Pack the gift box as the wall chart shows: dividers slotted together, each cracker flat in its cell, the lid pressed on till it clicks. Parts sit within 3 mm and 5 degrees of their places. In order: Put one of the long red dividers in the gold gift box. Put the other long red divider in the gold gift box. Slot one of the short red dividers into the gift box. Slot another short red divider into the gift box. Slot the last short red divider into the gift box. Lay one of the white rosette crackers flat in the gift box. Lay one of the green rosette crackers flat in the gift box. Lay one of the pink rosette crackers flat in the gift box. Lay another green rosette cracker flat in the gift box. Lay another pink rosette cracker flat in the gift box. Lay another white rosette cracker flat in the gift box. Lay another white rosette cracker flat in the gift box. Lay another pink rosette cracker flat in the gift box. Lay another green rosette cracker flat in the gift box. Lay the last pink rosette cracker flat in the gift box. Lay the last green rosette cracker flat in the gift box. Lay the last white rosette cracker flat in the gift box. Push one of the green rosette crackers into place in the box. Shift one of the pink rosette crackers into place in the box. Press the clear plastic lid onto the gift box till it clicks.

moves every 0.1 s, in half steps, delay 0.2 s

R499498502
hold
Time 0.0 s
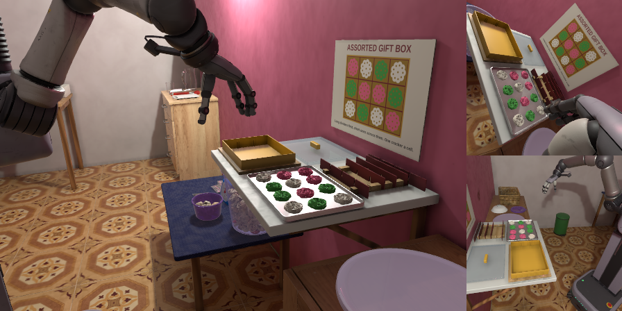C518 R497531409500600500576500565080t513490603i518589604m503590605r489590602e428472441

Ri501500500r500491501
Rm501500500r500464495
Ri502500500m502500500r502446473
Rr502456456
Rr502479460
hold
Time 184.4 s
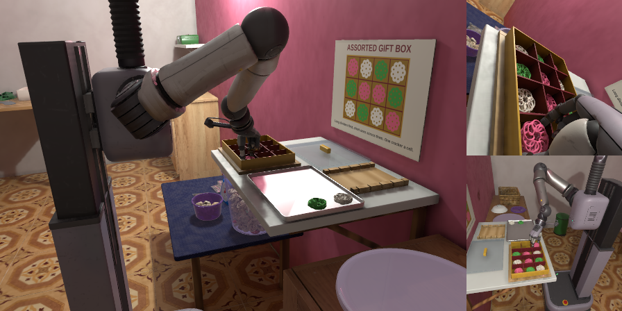C518 R510584500500600500548500588026t513513605i513567606m505536559r492535551e517496421

R497492501t500498500
R497484501t500496500i499501500
R497474501i500501500
R499468497t501496500
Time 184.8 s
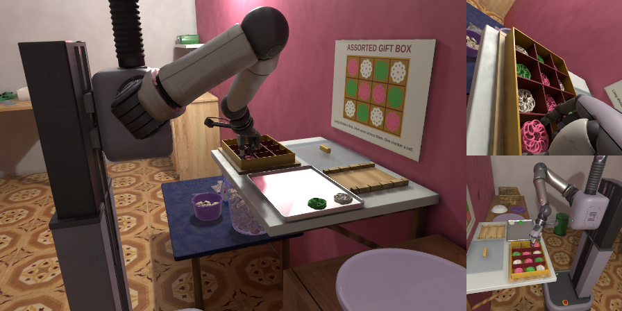C518 R509583500500600501547500588027t512512605i513567606m505536559r492535551e516495421

R507464486i500501500
R518462469t500499500m500500501r500500501
R533470443t500501500m500501502r500499503
R543482421t499502500m500501503e463478417
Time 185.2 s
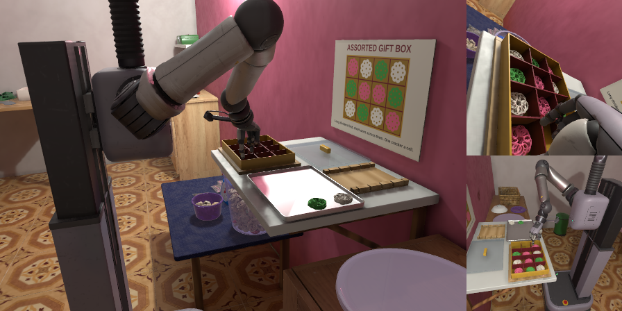C518 R510578499500600501547500588031t513508605i512568606m505536559r492535551e514492419

R552494403r500500503
R557498394m500500502
R559500389
R559500389
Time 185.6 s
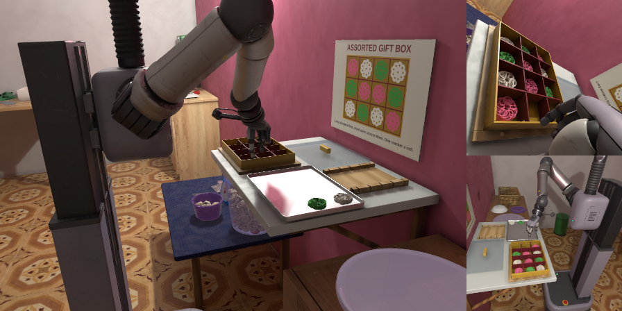C518 R518576486500600501548499588030t512510605i512568606m505537561r492534554e508488406

R556500396e431434499
R555500402e431402577
R557498403e442404617
R562494397
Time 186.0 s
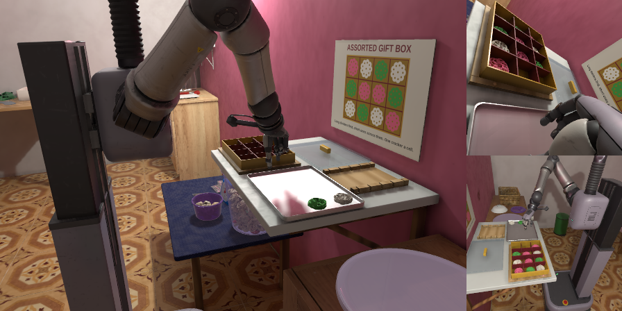C518 R527576467500600501547499588030t512510605i512568606m505536562r492534555e498484395

R562496392
R558502391
R551512400
R544518415e526522484
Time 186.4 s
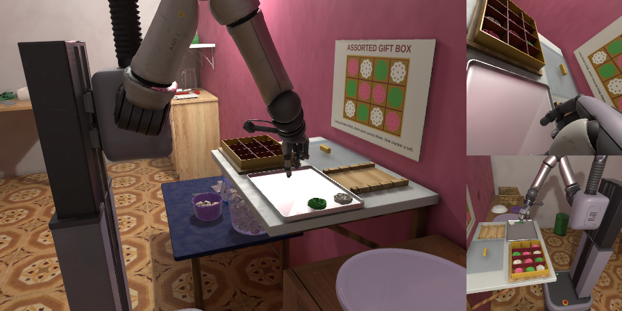C518 R539576447500600501547499588030t512510605i512568606m505536562r492534555e491471412

R535522433
R527522449
R518516469
R509508487
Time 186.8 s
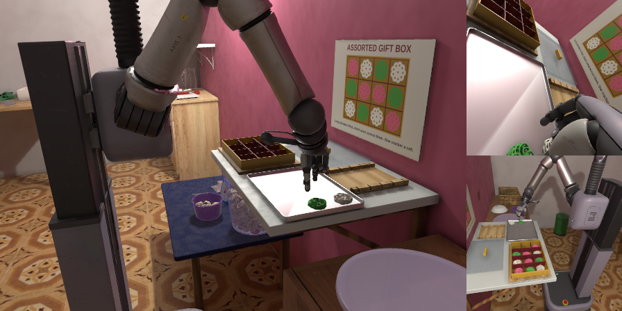C518 R546579434500600501547499588030t512510605i512568606m505536562r492534555e495475409

hold
hold
hold
hold
hold
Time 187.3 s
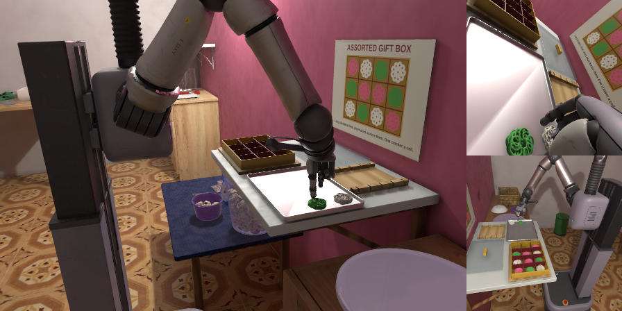C518 R547580432500600500547500588030t512510605i512568606m505536562r492534555e496476409

R498498504
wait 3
R499508502500486500500
R500516500500470500500
R500524500498458499500
R501526498498458499500
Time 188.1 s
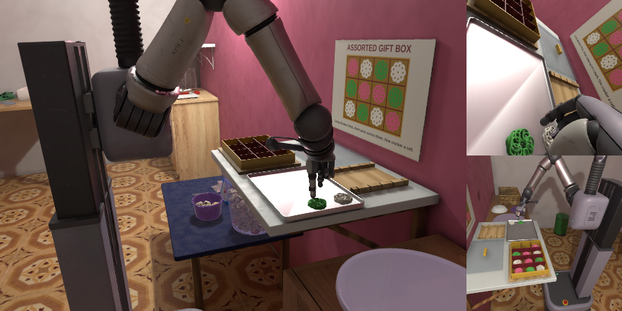C518 R547580433500600500546500589030t512510605i512568606m505536562r492534555e497476409

R500528500498470499500
R500528500
R499524502
R499518502
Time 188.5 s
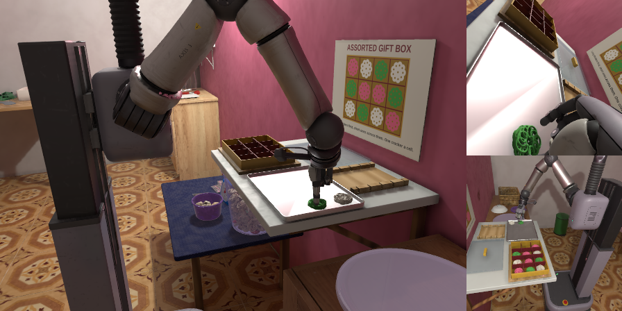C518 R547585432500600500524500597030t512510605i512568606m505536562r492534555e503481410

hold
hold
hold
Rt500503500i500496500
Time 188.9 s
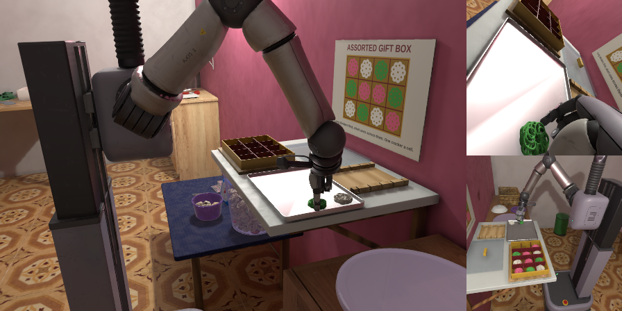C518 R547589432500600500523500597030t512510605i512568606m505536562r492534555e504483409

Rt500504500i500495500
Rt500504500i500495500
Rt500501500
Rt501504499i501495499m500500499
Rm500500498r500500498
R499496502t501506499i501495499m500500497
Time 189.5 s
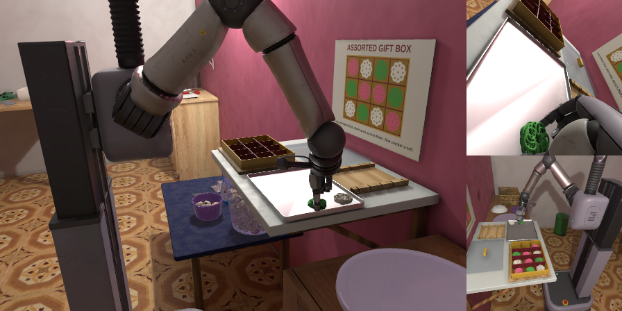C518 R547589432500600500523500597026t512512605i512565606m505536562r492534555e504483409

R499484502m500500497r500500498e493492496
R499468502t500505500r500500498
R496448503500502500500m500500498
R496434509500506500500
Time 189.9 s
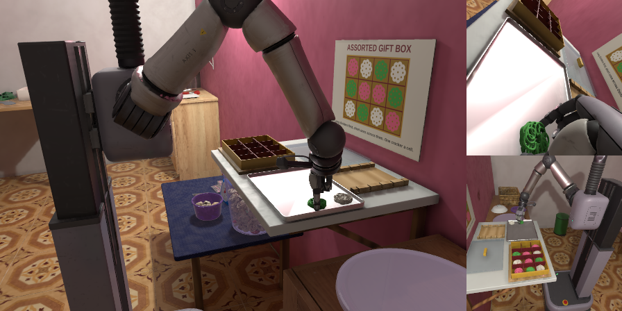C518 R547588432500600500523500597025t513512604i513564605m505536559r492534553e504482409

R486434538500508500500
R476448571500510500500e457460537
R465468603500510500500e464468538
R459486618500512500500e474478534
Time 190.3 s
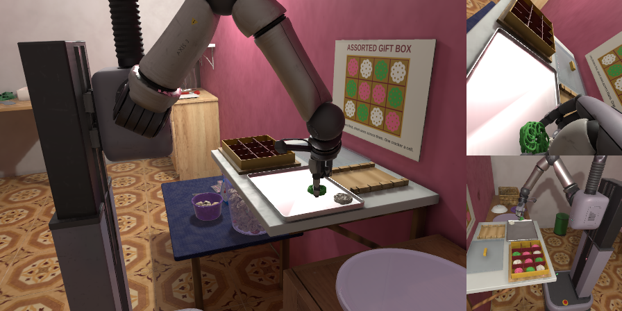C518 R546577435501600500526500596025t513512605i513564605m505536558r492534552e497474414

R456494625500512500500e483484534
R455498627500512500500e490490529
R454498629502512501500
R455500627502510501500
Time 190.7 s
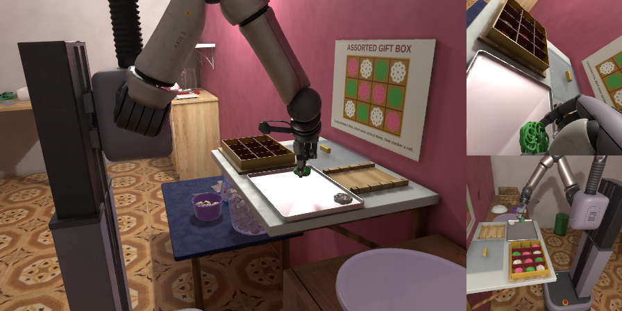C518 R540575455500600499533500595025t513512605i513564605m505536557r492534552e493471420

R459500620502510501500
R462498613500510500500e519514512
R462498608500510500500e501502556
R461500610500510500500e474494607
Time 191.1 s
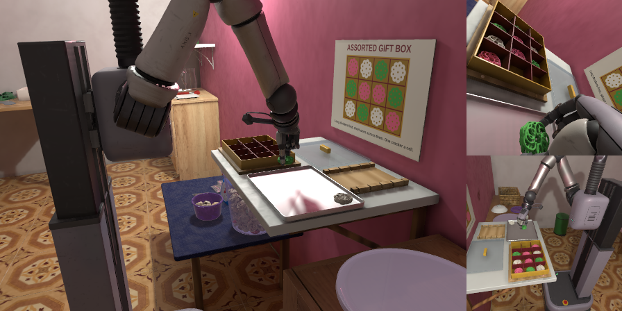C518 R533575476500600500539500592025t513512605i513564605m505536557r492534552e494472424

R462504608501510498500e452492639
R466510601501510498500e447500634
R472514584503508499500
R478514563502506501500
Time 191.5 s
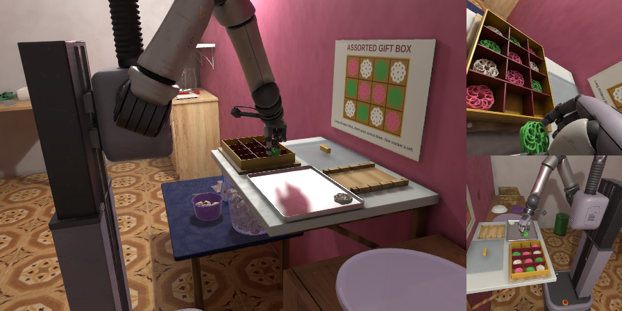C518 R527575491500600499543501590025t513512605i513564605m505536557r492534552e491471437

R486512542e485512544
Re495506520
hold
hold
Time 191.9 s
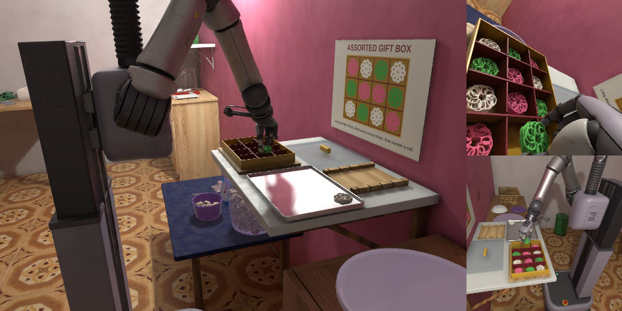C518 R523578504500600500547500588025t513512605i513564605m505536557r492534552e486472452

hold
hold
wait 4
Re506500492
Re516502481
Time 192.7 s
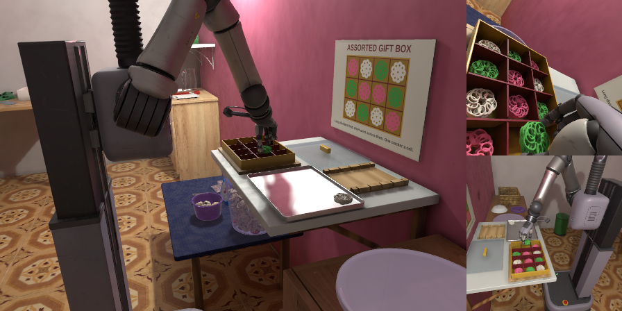C518 R523578505500600500547500588025t513512605i513564605m505536557r492534552e486473453

Re525502472
Re528504471
Re524504474
Re522504478
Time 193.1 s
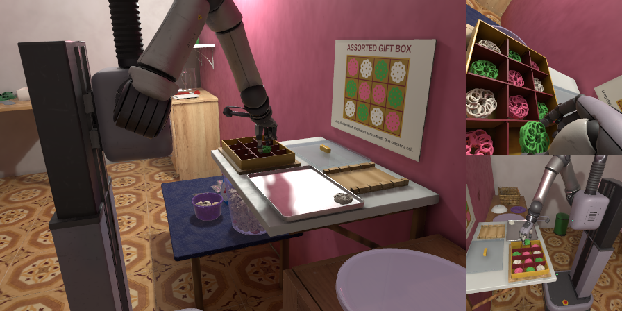C518 R523578505500600500547500588025t513512605i513564605m505536557r492534552e488473451

Re519504480
R500500500e517504484
R500510500e513508495
R499518502501502498500e513510506
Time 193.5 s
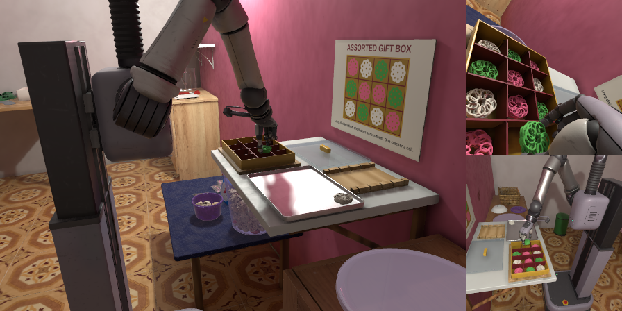C518 R523578505500600500547500588025t513512605i513564605m505536557r492534552e491473446

R499526502e513514515
R497530501
R498526499500500500500
R500520500t500504500i500497500r500500499
